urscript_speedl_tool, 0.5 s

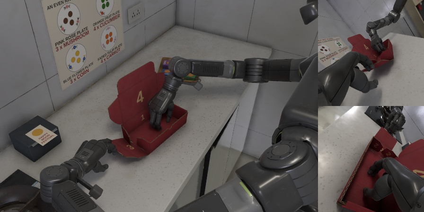R 16 761 863, 0 100 1, -68 1 -74, 38, tips 15 18 124, 24 71 124, 7 71 124, -10 41 64, -22 40 58. L -156 717 647, 25 82 52, -36 58 -73, 32, tips 15 -23 124, 24 -71 125, 6 -71 126, -10 -40 66, -21 -39 59. Base. Camera 777, 0 62 79, 100 0 0

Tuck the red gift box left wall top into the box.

speedl(in_tool([0.000, 0.000, 0.000, 0.00, 0.00, 0.00]), a=5) # right
rq_move(155) # right
set_thumb([0.000, 0.000, 0.000]) # right
set_index([0.000, 0.000, 0.000]) # right
set_middle([0.000, 0.000, 0.000]) # right
set_ring([0.000, 0.000, 0.002]) # right
set_little([0.000, 0.000, 0.000]) # right
speedl(in_tool([0.013, -0.061, 0.007, -0.12, 0.01, 0.04]), a=5) # left
rq_move(169) # left
set_thumb([0.000, 0.000, 0.000]) # left
set_index([0.000, 0.000, 0.000]) # left
set_middle([0.000, 0.000, 0.000]) # left
set_ring([0.000, 0.000, 0.000]) # left
set_little([0.000, 0.000, 0.000]) # left
set_base([0.000, 0.000, 0.000])
